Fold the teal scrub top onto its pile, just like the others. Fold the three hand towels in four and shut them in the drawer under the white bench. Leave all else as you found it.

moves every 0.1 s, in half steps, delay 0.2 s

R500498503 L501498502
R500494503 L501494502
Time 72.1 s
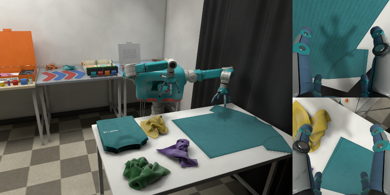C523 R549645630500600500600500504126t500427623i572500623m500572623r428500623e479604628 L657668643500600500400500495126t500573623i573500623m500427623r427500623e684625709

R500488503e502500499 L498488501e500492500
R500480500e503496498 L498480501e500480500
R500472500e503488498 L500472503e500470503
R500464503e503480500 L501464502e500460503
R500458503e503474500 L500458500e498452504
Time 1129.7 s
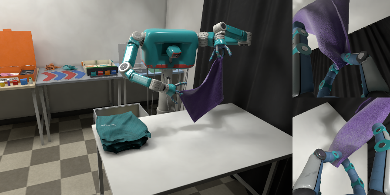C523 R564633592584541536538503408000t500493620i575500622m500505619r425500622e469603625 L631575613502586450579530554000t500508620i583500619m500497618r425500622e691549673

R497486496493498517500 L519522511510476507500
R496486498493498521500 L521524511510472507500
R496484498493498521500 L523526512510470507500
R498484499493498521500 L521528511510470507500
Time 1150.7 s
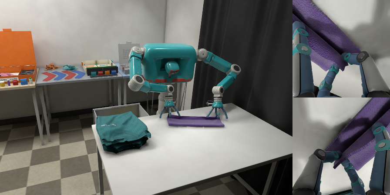C523 R553696626508592461501461408000t500493620i577500621m500505619r423500621e487625617 L649696627501592461498539592000t500509621i584500618m500498618r423500621e693620699

Rt500489503i511500492m500515504r492500494 Lt500509502m500483505r490500493
Rt500495501i505500496m500508502 Lt500505501m500491503r493500495
Ri503500498m500503501r496500497 Li503500498m500497501
Rt500498500i501500499m500502500r497500497 Lt500502500m500498500
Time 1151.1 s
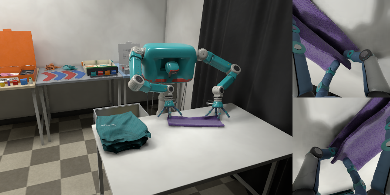C523 R553696626508592461501461408022t500482623i595500610m500517623r408500613e487625617 L649696627501592461498539592022t500518623i594500610m500483623r408500612e693620699

Rm500502500r497500497 Lt500502500
Rm500502500r497500497 Lt500503500m500498500
Rt500497500i502500498m500503500 Lt500503500i502500498m500497500
Rt500498500
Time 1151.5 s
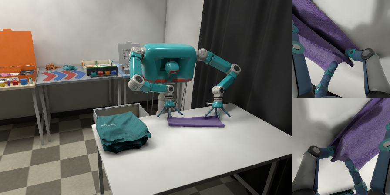C523 R553696626508592461501461408027t500479623i595500610m500520623r407500612e487625617 L649696627501592461498539592026t500520623i595500610m500480623r404500608e693620699

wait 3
Ri502500498
R500498504502500501500 L500498504502500501500
R499498508504500502500 L499498508504500502500
R498498514506500501500 L499498513506500501500
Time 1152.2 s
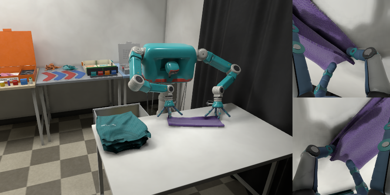C523 R553696626508592461501461408032t500477623i595500610m500522623r407500612e487625617 L649696628501592462498538592032t500523623i595500610m500477623r404500608e693620699

R500498520509500500500 L500498520509500500500
R500498524513500501500 L500498524512500498500
R500498526514500502500 L499498528515500500500
R499498528516500503500 L499498528517500501500
